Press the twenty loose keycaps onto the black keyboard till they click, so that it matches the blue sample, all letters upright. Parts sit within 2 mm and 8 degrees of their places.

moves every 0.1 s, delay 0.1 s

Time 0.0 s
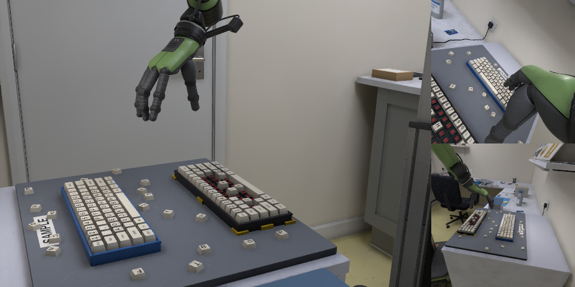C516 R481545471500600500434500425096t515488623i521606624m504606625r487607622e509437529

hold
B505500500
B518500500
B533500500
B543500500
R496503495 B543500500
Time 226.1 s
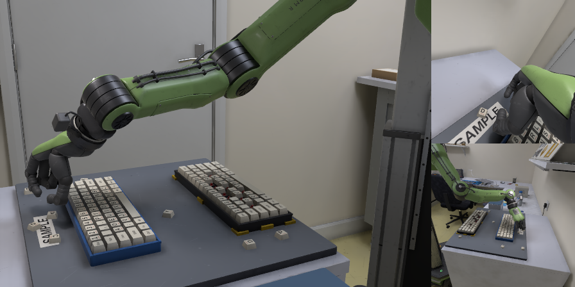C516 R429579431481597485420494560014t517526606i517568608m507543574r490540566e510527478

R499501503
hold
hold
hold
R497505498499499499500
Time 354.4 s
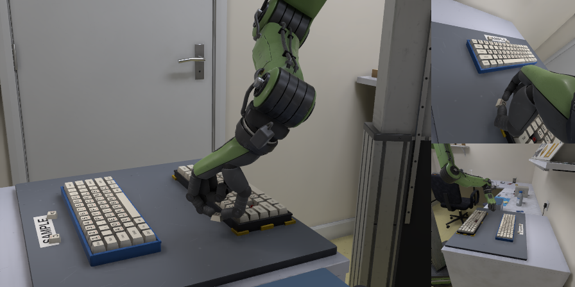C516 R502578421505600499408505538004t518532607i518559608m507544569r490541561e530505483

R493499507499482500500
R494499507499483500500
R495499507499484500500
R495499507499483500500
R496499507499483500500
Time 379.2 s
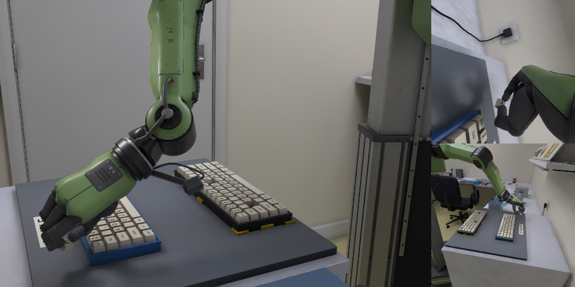C516 R451577397442580517454485413003t518533607i519558608m507544569r490542561e492482454

R522500508498505501500e500502503
R523500509498505500500
R524500511498505499500
R525500512498506499500
R526500513497506499500
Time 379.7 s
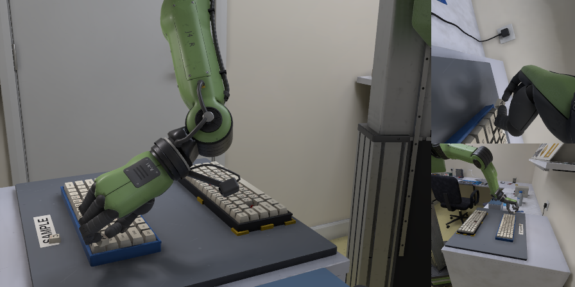C516 R463577401444580519446481418003t518533607i519558608m507544569r490542561e492485458

R527501515497506499500
R528501516498506498500
R528501517498507497500
R518500512
R506500505
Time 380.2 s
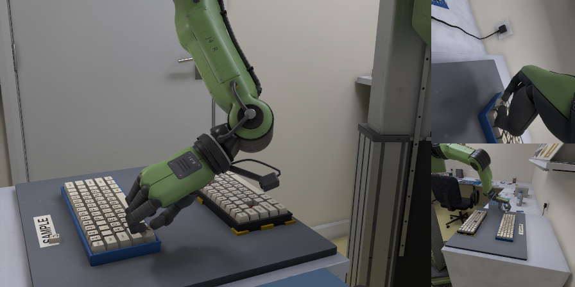C516 R478577410449583521436480426003t518533607i519558608m507544569r490542561e492487462

hold
hold
hold
hold
R515500511498504498500
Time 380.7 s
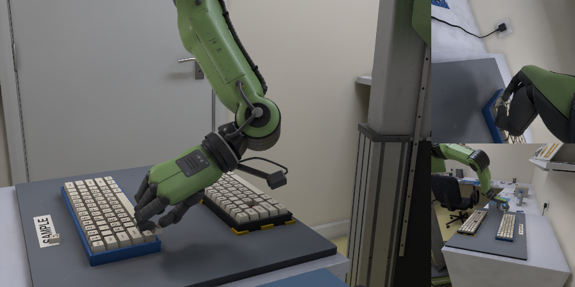C516 R478577410449583522436480426003t518533607i519558608m507544569r490542561e492487462

R530501521497508495500
R537501527497509494500
R537501530498510493500
R539502533498511492500
R539502535498512491500
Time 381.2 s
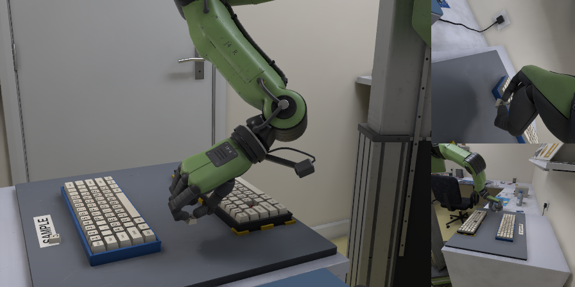C516 R495578423461589524424483438003t518533607i519558608m507544569r490542561e494494472

R538501535498512491500
R537501534498512491500
R532501529499511492500
R525501522500509494500
R514500513500505496500
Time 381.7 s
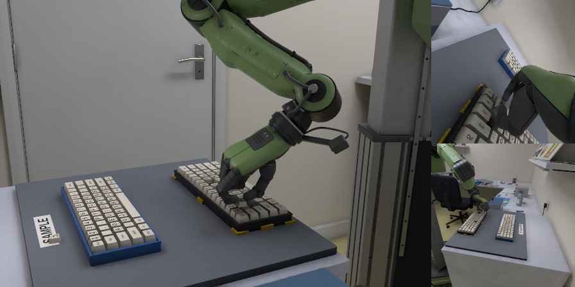C516 R514579440481594527411494456003t518533607i519558608m507544569r490542561e500501486

hold
R501501500
hold
hold
hold
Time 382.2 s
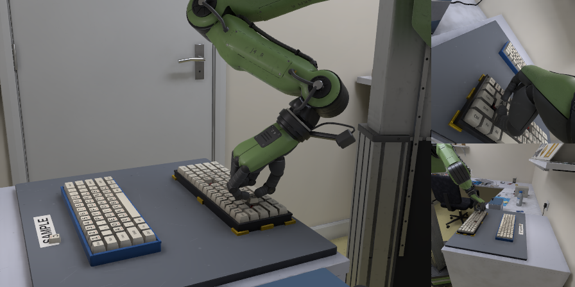C516 R516579442484595528409497458003t518533607i519558608m507544569r490542561e501501488

hold
R500502501
R500504502500500499500
R500505501
R500504500499500499500
